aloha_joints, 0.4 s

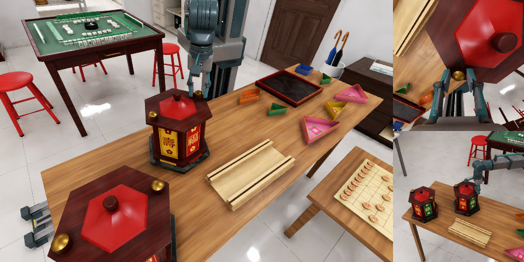R joints -66 101 128 128 0 -100 6, 334 644 218, 0 0 -100, 87 -49 0, 36. Torso joints 605. Base. Camera 574 1157 577, -31 -65 -69, -92 39 5
[-1.156, 1.754, 0.128, 0.128, 0.001, -1.754, 0.097, 0.37, 0.605, 0.000, 0.000, 0.000]

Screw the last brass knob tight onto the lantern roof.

[-1.156, 1.754, 0.128, 0.128, 0.001, -1.755, -1.032, 0.37, 0.605, 0.000, 0.000, 0.000]
